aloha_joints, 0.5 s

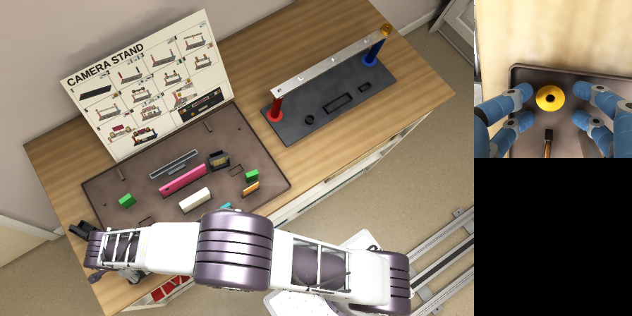R joints -51 41 98 0 40 43, 644 456 22, 1 0 -100, 99 14 1, 43, tips 18 -29 147, 18 30 147, -18 29 147, -18 -29 147. Torso joints 420. Camera 418 272 1097, 29 -19 -94, -54 -84 0
[-0.896, 0.716, 1.718, -0.007, 0.703, 0.758, 0.34, 0.018, -0.029, 0.147, 0.018, 0.030, 0.147, -0.018, 0.029, 0.147, -0.018, -0.029, 0.147, 0.420]

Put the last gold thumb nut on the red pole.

[-0.882, 0.705, 1.749, -0.002, 0.680, 0.609, 0.31, 0.019, -0.026, 0.146, 0.018, 0.026, 0.147, -0.018, 0.026, 0.147, -0.018, -0.025, 0.147, 0.420]
